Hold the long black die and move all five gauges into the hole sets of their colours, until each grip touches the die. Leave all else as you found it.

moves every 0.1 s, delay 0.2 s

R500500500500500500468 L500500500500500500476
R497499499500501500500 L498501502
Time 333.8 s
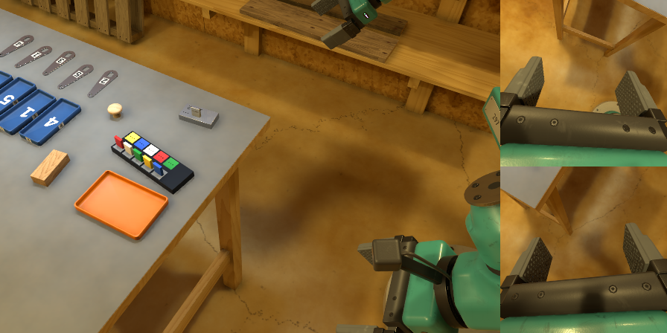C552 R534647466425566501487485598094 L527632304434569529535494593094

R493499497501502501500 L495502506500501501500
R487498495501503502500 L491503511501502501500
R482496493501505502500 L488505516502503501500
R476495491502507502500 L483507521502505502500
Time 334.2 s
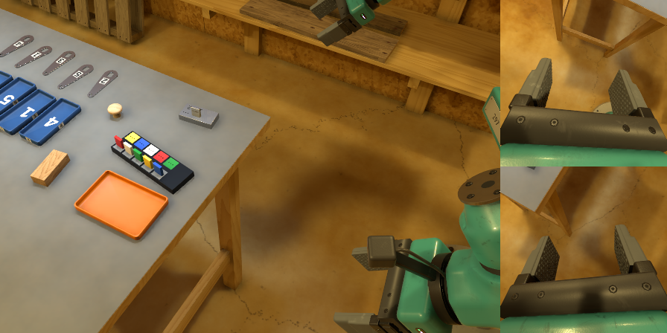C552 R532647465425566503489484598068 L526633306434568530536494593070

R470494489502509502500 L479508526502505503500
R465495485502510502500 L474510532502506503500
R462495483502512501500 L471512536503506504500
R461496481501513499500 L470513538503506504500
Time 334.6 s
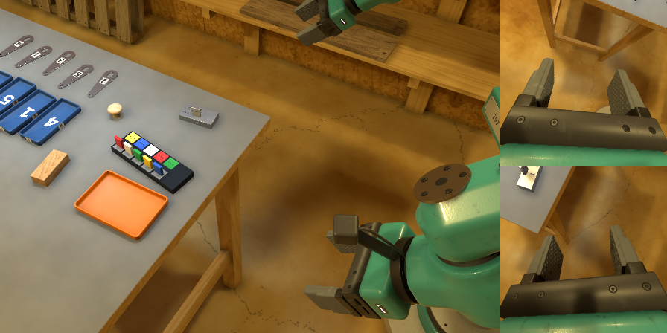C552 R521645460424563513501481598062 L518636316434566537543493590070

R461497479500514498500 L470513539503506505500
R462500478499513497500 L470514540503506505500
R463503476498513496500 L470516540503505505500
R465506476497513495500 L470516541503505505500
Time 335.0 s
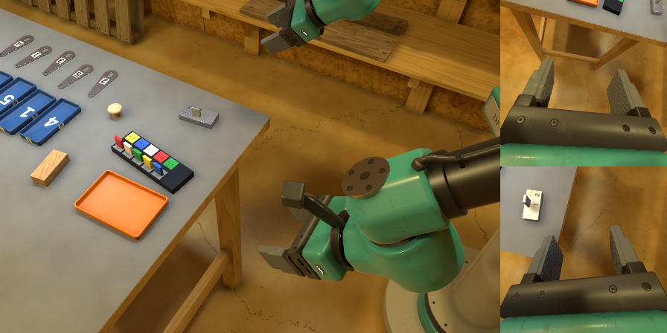C552 R504643452429564529520480596062 L505642332434560545551492586070

R466507474496512493500 L470517540503504506500
R466509472494511492500 L470518541503504506500
R467511471492510491500 L471519540502504506500
R468514470491508491500 L471520540502503506500
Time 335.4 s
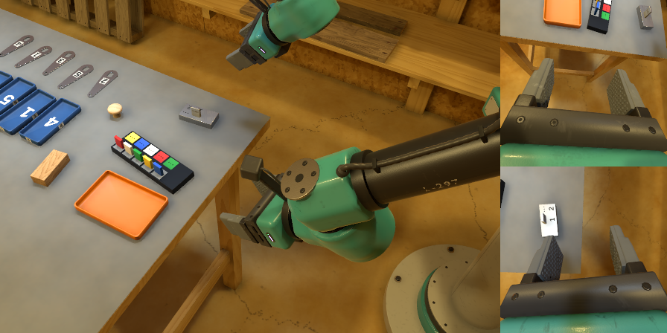C552 R488646441442572537536482591062 L491649350433553552557493582070

R469515469490507491500 L472520541502502506500
R472514470489506492500 L474519537502502506500
R475513472489504493500 L476517533502501506500
R478512475489502494500 L480516529502501505500
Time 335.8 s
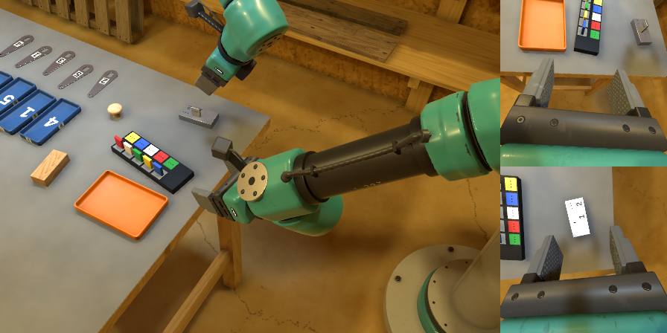C552 R475651427457584533546489588062 L479657368431546556561496579070

R483509479491501495500 L484513523501501504500
R487507485493501497500 L488509516500500503500
R491505489495501498500 L492506511500500502500
R495503494497500499500 L496503507501500502500
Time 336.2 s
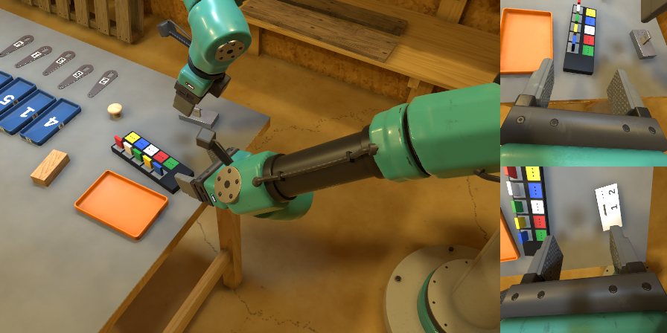C552 R466656417466592522548497588062 L471664379429541558563499578070

L498502503
hold
R500500500
R500500500500500500460
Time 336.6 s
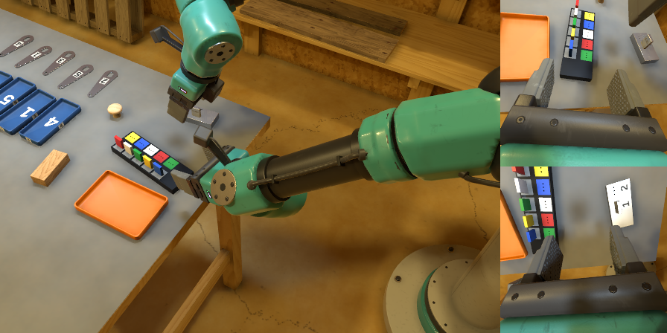C552 R464657415467593518548500588062 L469665382428539558563500578070

R500500500500500500460 L498502501
R500500500500500500460 L495506504501500501500
R500500500500500500464 L491511506
L488515508502500502500
L488516509502500502500
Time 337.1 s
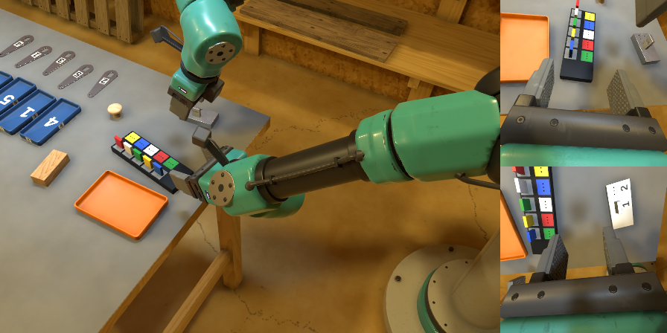C552 R464657415467593518548500588043 L468666383428538558563500578070

L488516508502500502500
L489514507
L492514506
L494510505
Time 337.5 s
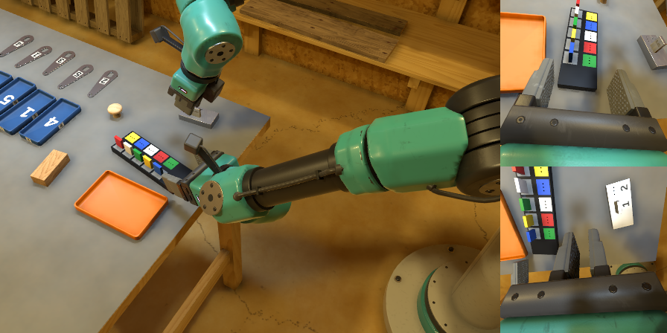C552 R464657415467593518548500588016 L463673386427535559563500578070

L496506503
L498503501
hold
hold
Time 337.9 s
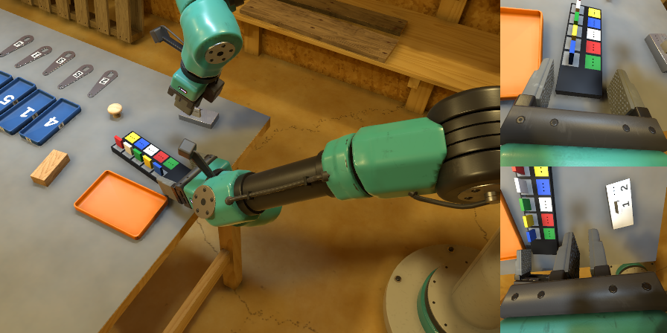C552 R464657415467593518548500588016 L460677388427534559563500578070

L500500500500500501478
hold
hold
hold
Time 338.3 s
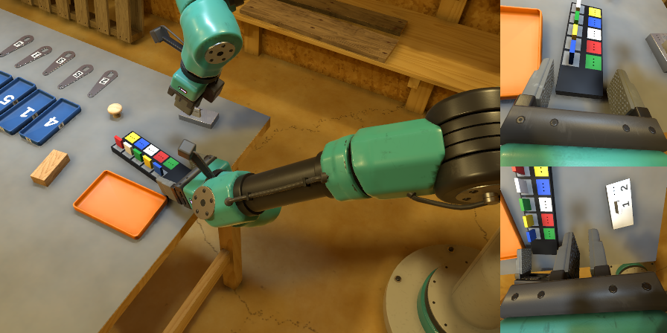C552 R464657415467593518548500588016 L460678388427534559563500578069

L501500501
R502502498499500499500 L504500502500499500500
R505504496499500498500 L509500503
R508506494498500497500 L515500504500499499500
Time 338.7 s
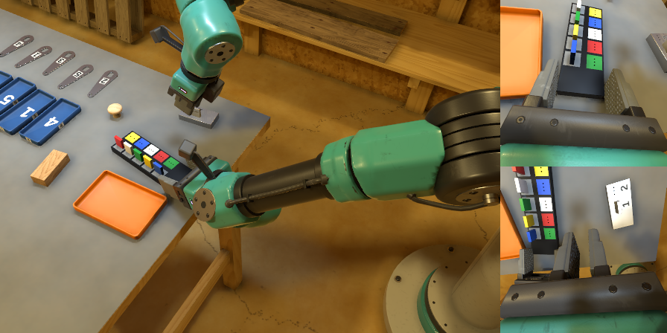C552 R464657415467593518548500588016 L460678388427533559563500578060

R511507491497500496500 L520500506501498500500
R514509489497500494500 L526500509501497500500
R516511487497500493500 L529500509500496500500
R516512487496500494500 L530500510500496500500
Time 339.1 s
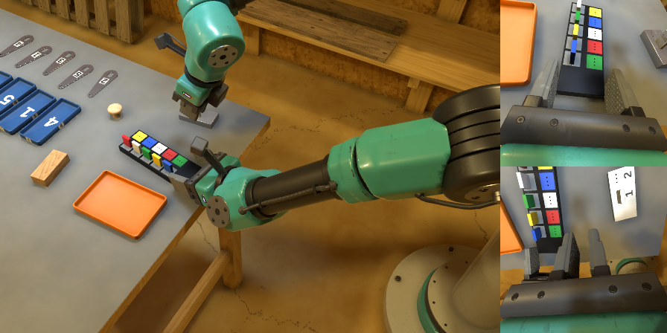C552 R467659412471595515548500588016 L465678390425534556560500580060

R517512486496500493500 L530500510500496500500
R517511486496500493500 L531500510500497500500
R516511487496500493500 L530500510501497500500
R515510489497500494500 L526500509501497500500
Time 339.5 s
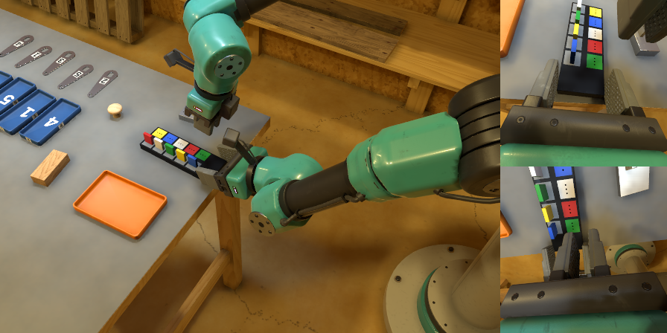C552 R475664407481598510548500588016 L478678394420534550553500585060

R512509490497500495500 L521500508500498500500
R508506493498500497500 L516500505500499500500
R506504496499500498500 L511499504500499500500
R503502498499500499500
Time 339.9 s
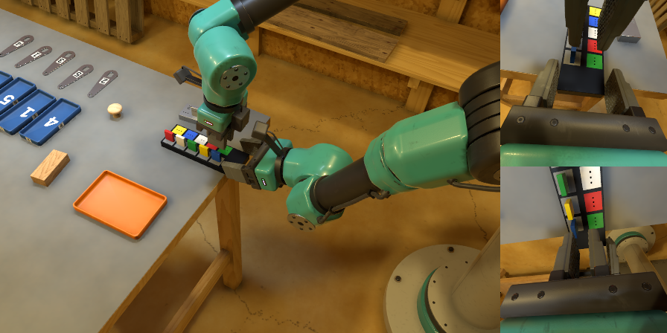C552 R481668401489599506548500588016 L489678398418534546549500587060

hold
hold
hold
R500500500
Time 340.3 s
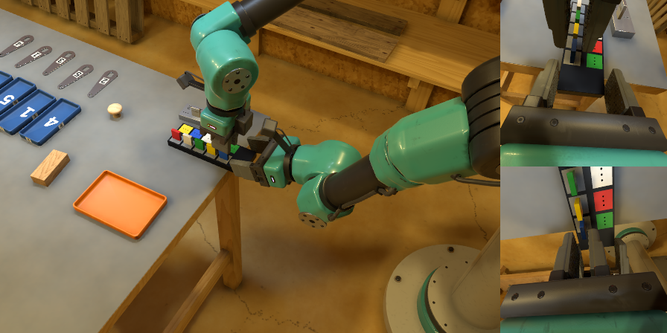C552 R482669400491600504548501588016 L492678399417534545548500588060

hold
L500499501
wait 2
R500501500
R499508500502500504500
R498515501504499507500
R499514500503499506500
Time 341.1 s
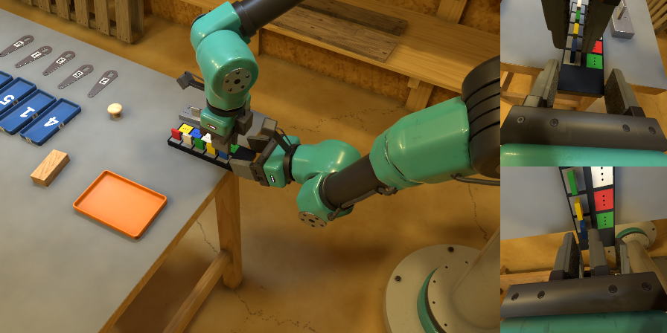C552 R482670400491600504548501588016 L492678399417534545548500588060

R499510501
R500506500
R500504500
hold
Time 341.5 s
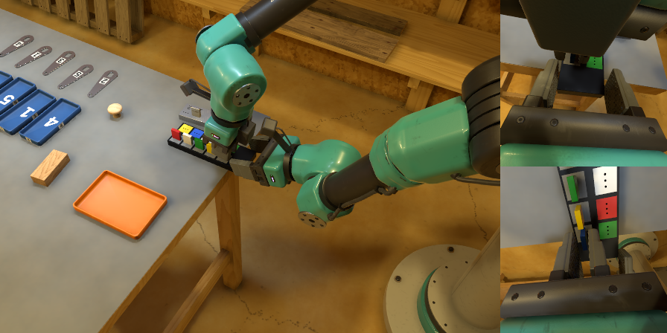C552 R482675400484598508547501588016 L492678399418534545548500588060

R500501500500500500484
hold
hold
hold
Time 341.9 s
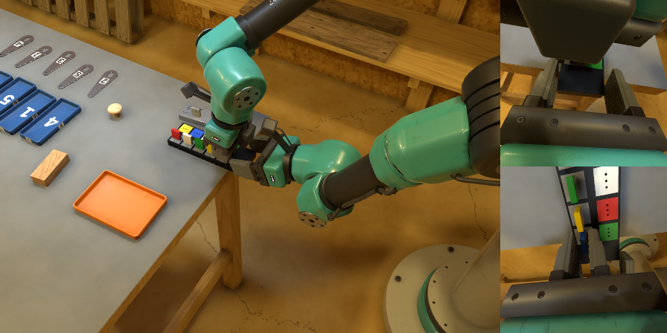C552 R482676400484598508548501588012 L492678399417534545548500588060

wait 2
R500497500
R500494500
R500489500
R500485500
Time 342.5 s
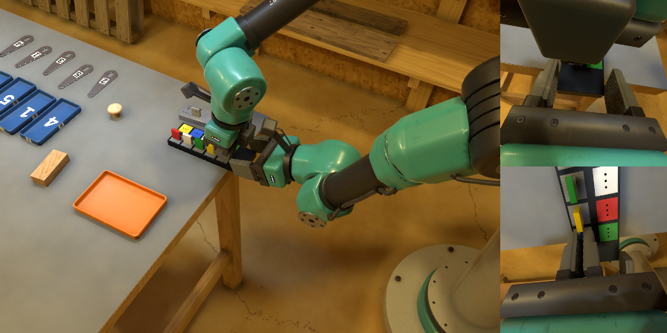C552 R482676400484598508548501588005 L492678399418534545548500588060

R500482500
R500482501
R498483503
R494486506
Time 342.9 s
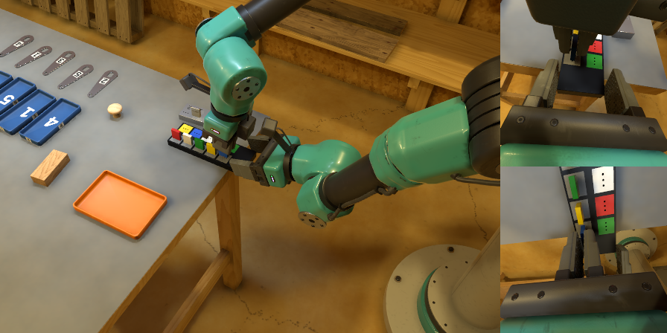C552 R482670400484598508547501588006 L492678399417534545548500588060

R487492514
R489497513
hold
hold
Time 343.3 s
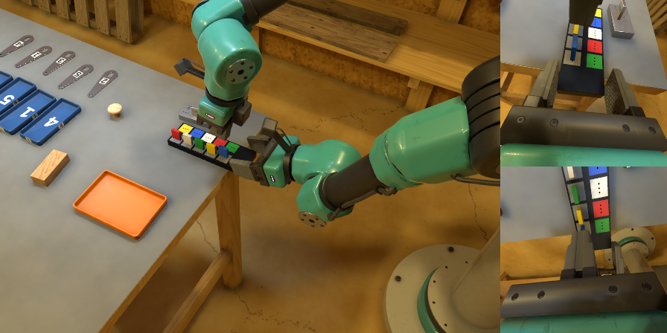C552 R479664404484598508547501588000 L492678399417534545548500588060

R504504496500500500516 L500500500
R508509491
R509511489
R509511490
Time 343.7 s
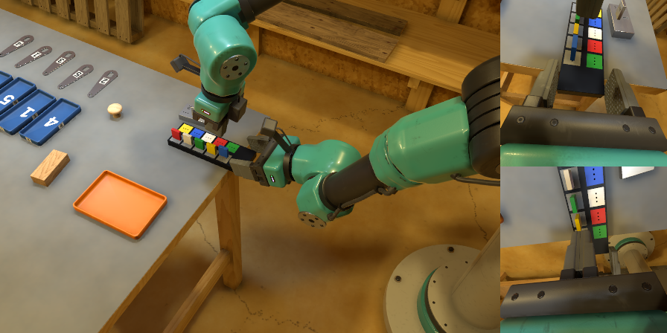C552 R478665405484598508548501588003 L492678399418534545548500588060

R505513494
R502516498
R500517500
R500513500
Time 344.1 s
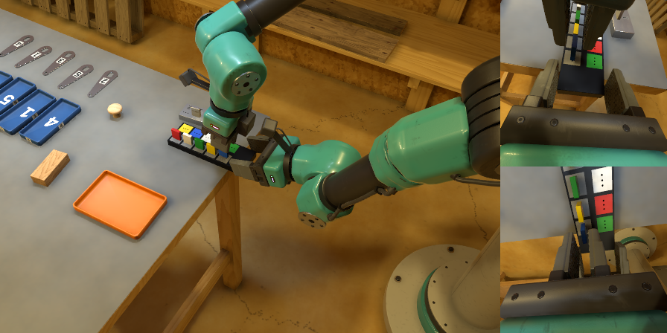C552 R482670401484598508547501588016 L492678399418534545548500588060

R500509500
R500505500
hold
hold
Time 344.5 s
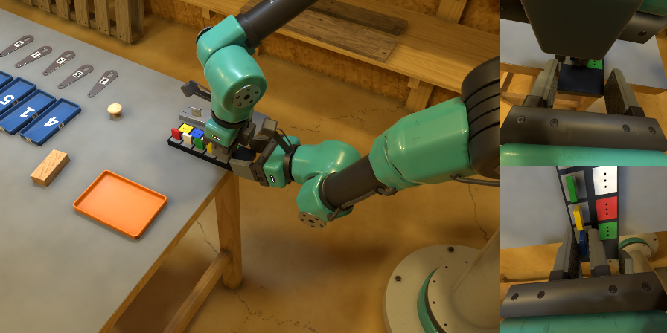C552 R482676400484598508548501588016 L492678399418534545548500588060

R500500500500500500484
hold
hold
hold
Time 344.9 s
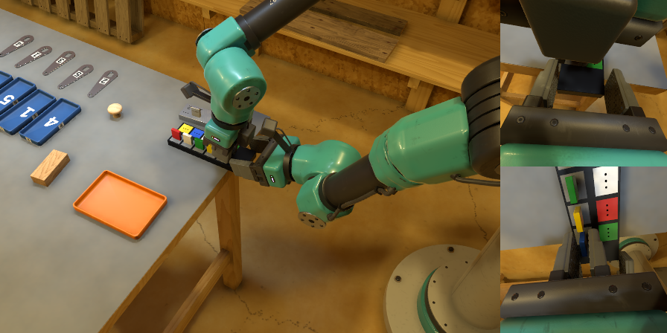C552 R482676400484598508548501588012 L492678399418534545548500588060

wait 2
R500498500
R500495500
R500491500
R500489500
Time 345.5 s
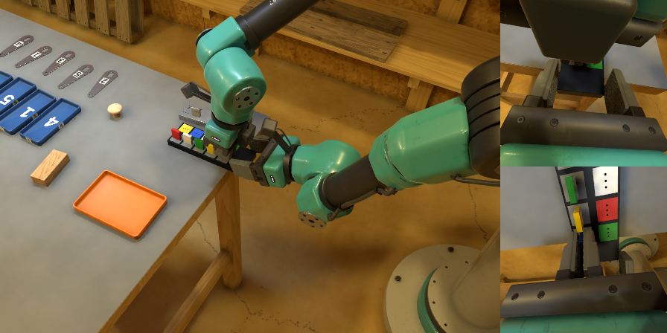C552 R482676401484598508548501588005 L492678399418534545548500588060

R500487500
R500485500
R498484503
R494486507
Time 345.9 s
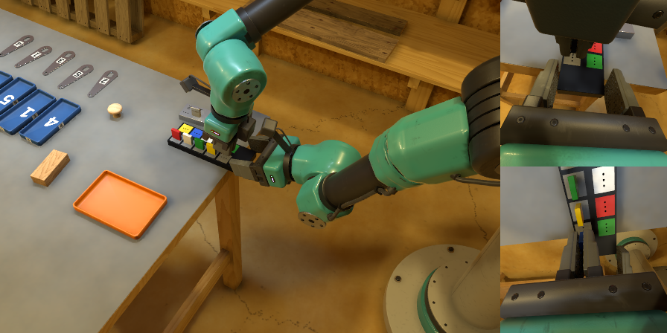C552 R482672401484598508547501588005 L492678399418534545548500588060

R485491518
R475497528
R470501534
R472503531
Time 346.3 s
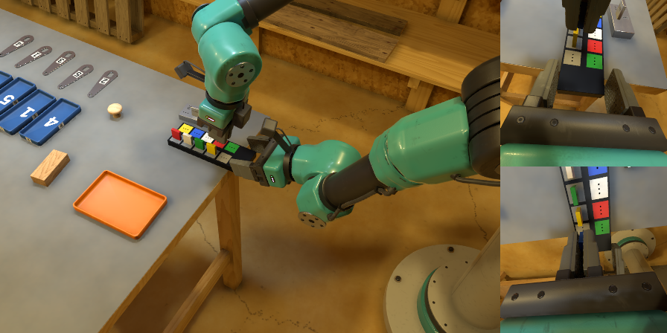C552 R479666404484598508547501588005 L492678399418534545548500588060

R481510522
R491515511
R498514502
R500512500
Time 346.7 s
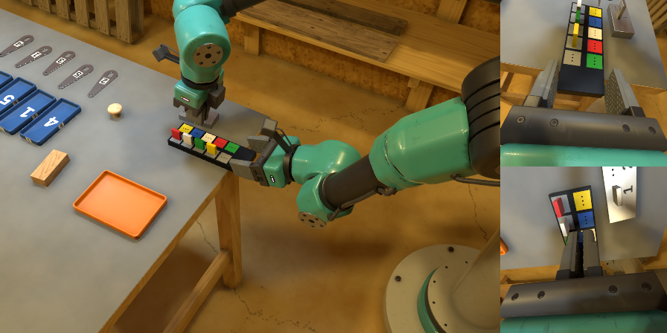C552 R468668417485599508548501588005 L492678399418534545548500588060

R500509500
R500504500
R500501500
hold
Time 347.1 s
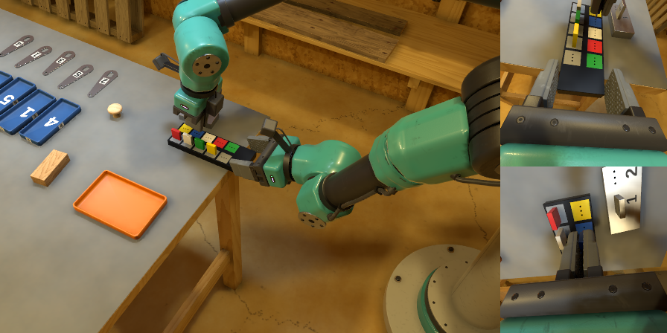C552 R467673418484598508547501588005 L492678399418534545548500588060

hold
R500501500
R500504501
R500506501
R500506501
R500505500
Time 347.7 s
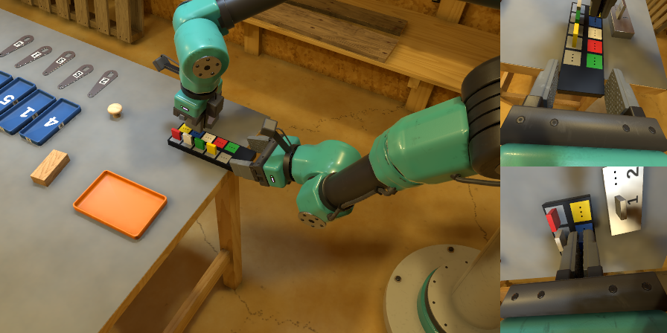C552 R467674418484598508547501588005 L492678399418534545548500588060

R500506500
R500507500
R500506500
R500506500
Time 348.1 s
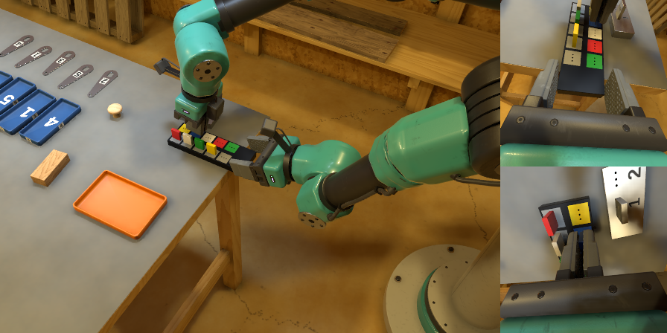C552 R467676418484598508548501588005 L492678399417534545548500588060

R500506500
R500505500
hold
hold
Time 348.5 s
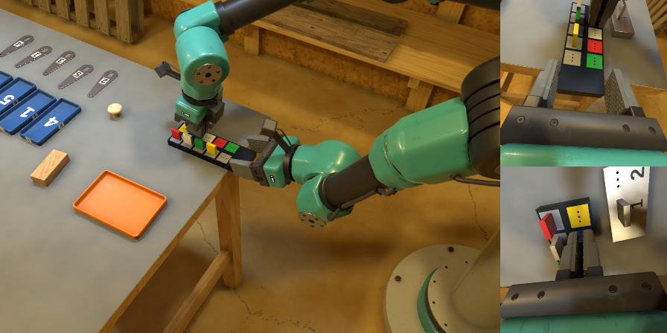C552 R467678418484598508548501588005 L492678399417534545548500588060

hold
R500500500
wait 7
R500500500500500500511
hold
hold
hold
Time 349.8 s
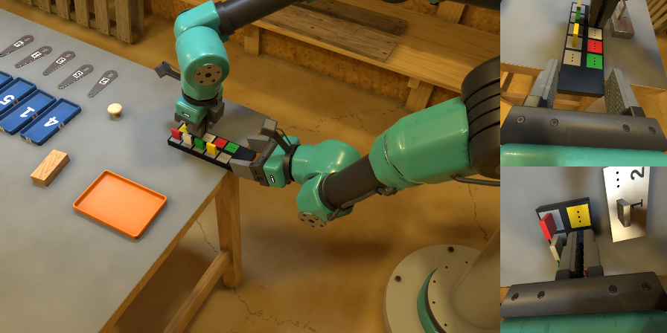C552 R467678418484598508548501588010 L492678399417534545548500588060

hold
R500497500
R500494500
R500488500
R500484500
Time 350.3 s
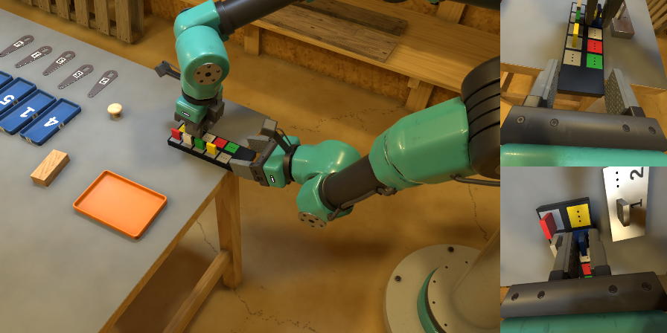C552 R467677418484598508548501588016 L492678399417534545548500588060

R496483497503500506500
R492486493506500512500
R491490491508500515500
R492495492508500514500
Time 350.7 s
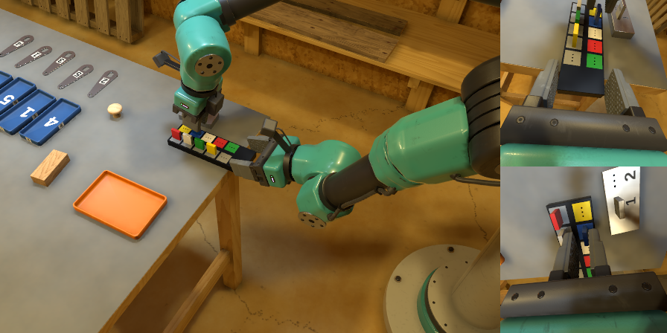C552 R466671417478597511548501588016 L492678399417534545548500588060

R492497492507500513500
R492500492506500513500
R494506495505501510500
R497511496504500506500
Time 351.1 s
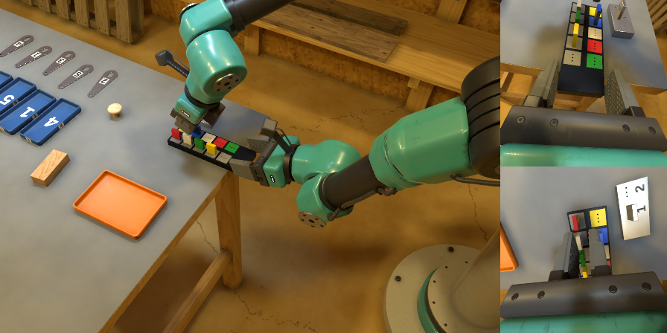C552 R462669413459589521547501588016 L492678399418534545548500588060

R499512498
R500511500
R500508501
R500504500
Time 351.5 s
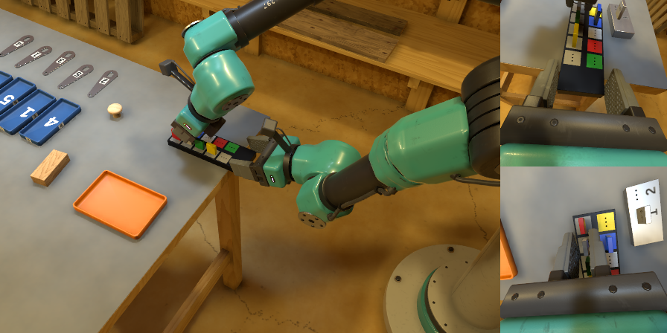C552 R461673412453585525547501588016 L492678399418534545548500588060

R500502500
R500501500500501500484
hold
R500500499500500500500
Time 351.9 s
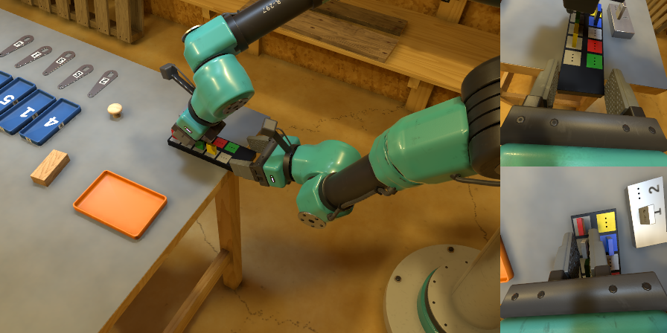C552 R461675412453585525548501588016 L492678399418534545548500588060

R500500500
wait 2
R500498500
R500494500
R500489500
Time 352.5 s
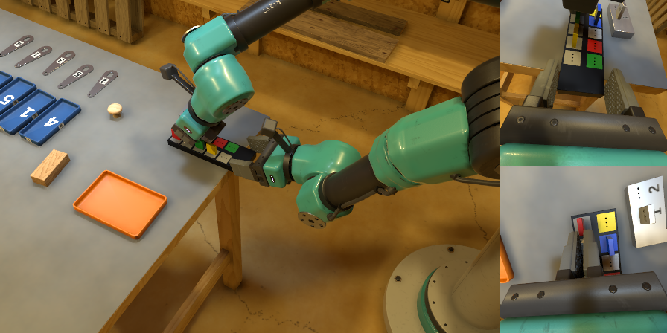C552 R461675412453585525548501588005 L492678399418534545548500588060

R500485500
R500482500
R501481500
R503482501
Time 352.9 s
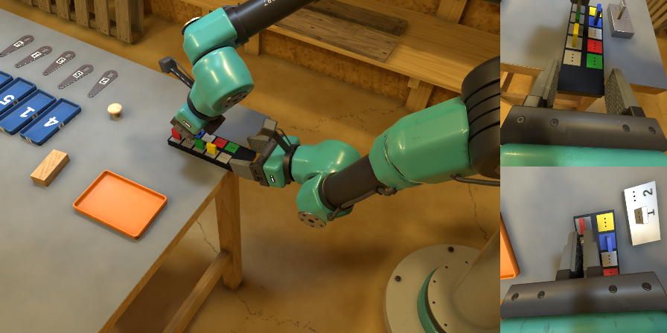C552 R461670412453585525548501588005 L492678399418534545548500588060

R508487503
R518493507
R526499510
R521508508
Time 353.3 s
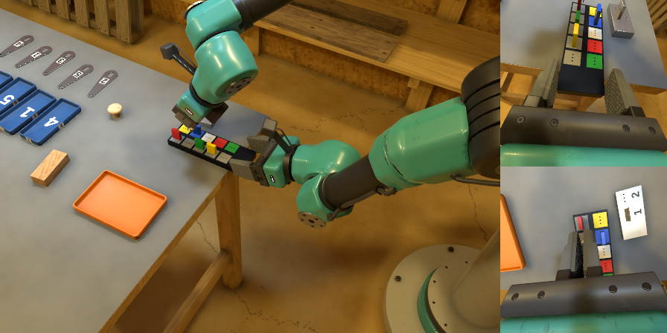C552 R464663413453584525548501588005 L492678399418534545548500588060

R511514504
R504515501
R501512500
R500509500
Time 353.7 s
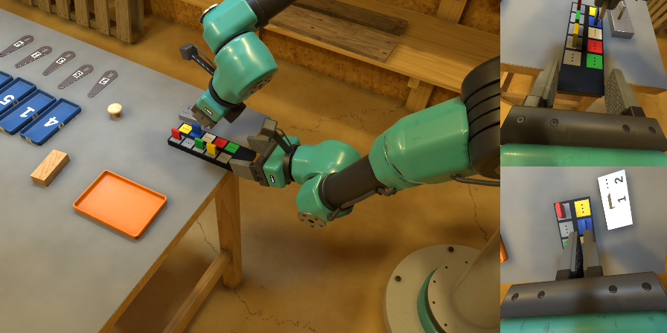C552 R471667416453585525548501588005 L492678399418534546548500588060

R500505500
hold
hold
hold
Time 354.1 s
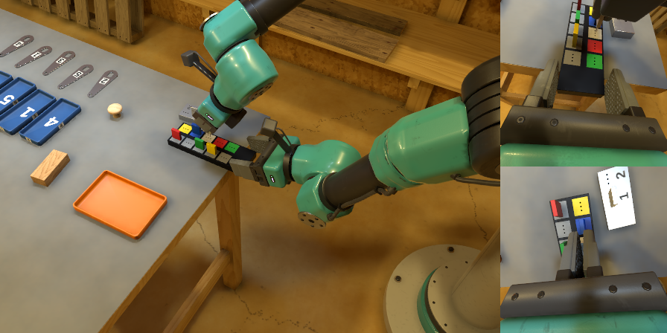C552 R471670416453585525548501588005 L492678399418534545548500588060

R500501500
R500504500
R500506500
R500506500
R500505500
R500506500
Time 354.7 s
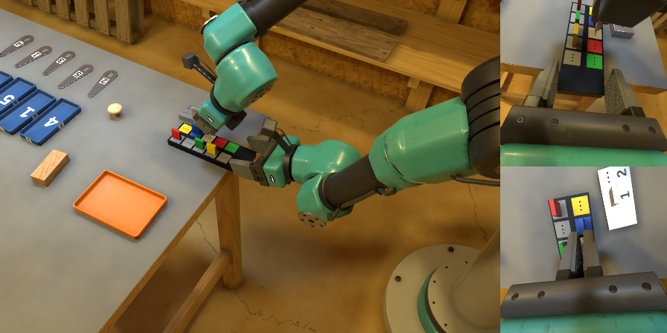C552 R471672416453585525548501588005 L492678399418534545548500588060

R500506500
R500506500
R500505500
R500505500
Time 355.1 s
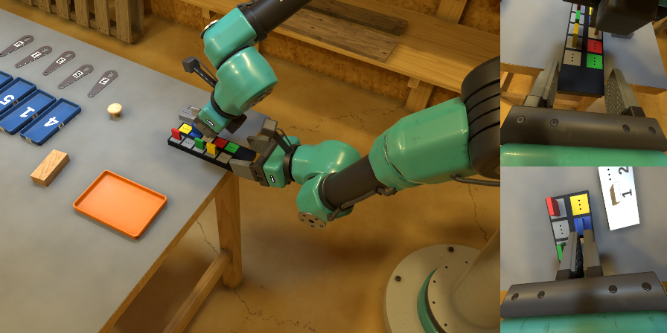C552 R471674416453585525548501588005 L492678399418534545548500588060

hold
hold
hold
hold
R500500500
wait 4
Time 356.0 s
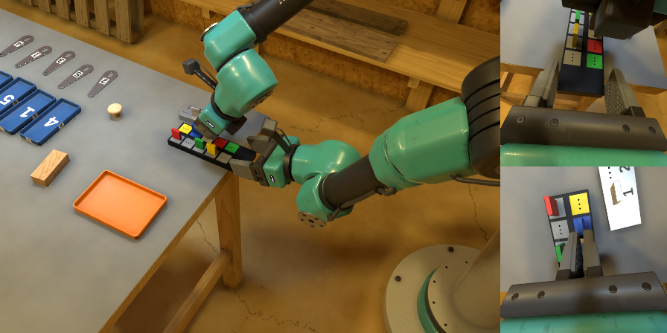C552 R471675416453585525548501588005 L492678399418534545548500588060

hold
hold
hold
R500500500500500500511
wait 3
R500499500
R500497500
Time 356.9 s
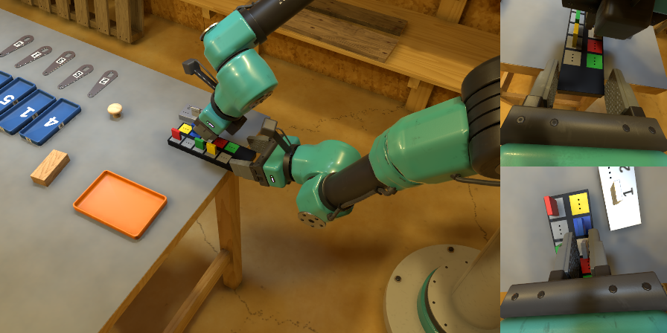C552 R471675416453585525548501588016 L492678399418534545548500588060

R500494500
R500490500
R499487499499500499500
R497488495497500495500
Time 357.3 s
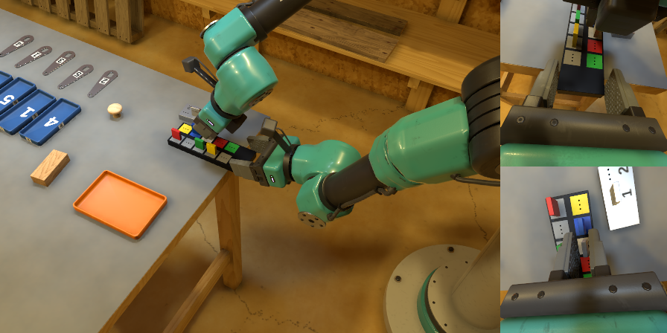C552 R471673416453585525548501588016 L492678399418534545548500588060

R495491491495500490500
R495497490494500489500
R495500490494500489500
R495504490494499490500
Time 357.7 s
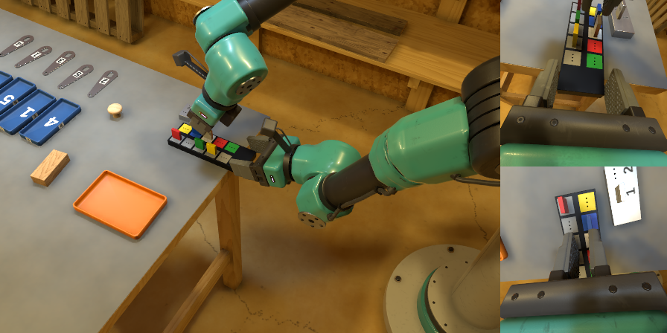C552 R470668413461590520548501588016 L492678399418534545548500588060

R496506491495499491500
R497512494496500494500
R498516497498501496500
R499517499
